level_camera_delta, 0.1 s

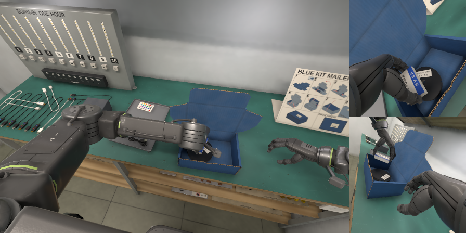R 356 518 252, -40 91 12, -55 -34 76, 34, tips 13 16 105, 18 63 105, 4 63 105, -11 64 102, -23 65 92. L 101 532 311, 0 100 0, -46 0 -89, 65, tips 13 0 105, 18 -77 106, 3 -78 105, -11 -78 102, -23 -76 92. Base. Head 12 50. Camera 1450, 0 77 64, 100 0 0

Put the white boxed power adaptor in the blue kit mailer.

R500500500500500500501t500500500i500500500m500499500r500500500l500500500 L569503498500502500485t499478499i499509501m501508499r501504500l500500500 B500500500
